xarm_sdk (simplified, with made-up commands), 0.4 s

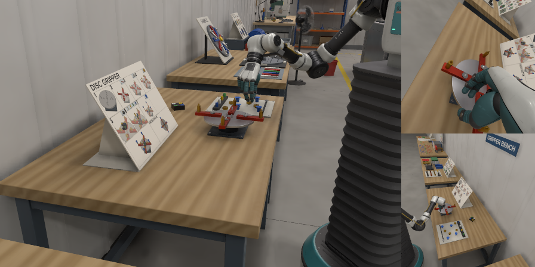R 466 -318 943, -5 0 -100, 80 60 -4, 28, tips 15 25 125, 24 68 126, 6 68 125, -10 40 66, -21 39 59. Base. Camera 1262 847 1327, -41 -84 -36, -90 43 1
arm.set_servo_cartesian([466.4, -317.6, 943.2, -177.8, -1.5, 127.0])
arm.set_gripper_position(244)
arm.move_thumb(14.7, 25.5, 124.5)
arm.move_index(23.7, 68.2, 125.8)
arm.move_middle(6.3, 67.9, 125.0)
arm.move_ring(-9.7, 40.5, 66.0)
arm.move_little(-21.5, 39.1, 58.9)
base.move(0.0, 0.0, 0.0)

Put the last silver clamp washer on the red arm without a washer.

arm.set_servo_cartesian([368.1, -382.2, 939.7, -166.8, -4.0, 154.1])
arm.move_thumb(14.7, 25.6, 124.5)
arm.move_index(24.1, 68.4, 125.6)
arm.move_middle(6.3, 68.0, 124.9)
arm.move_ring(-9.7, 40.6, 66.0)
arm.move_little(-21.7, 39.2, 59.6)
base.move(-0.2, -0.1, 0.0)
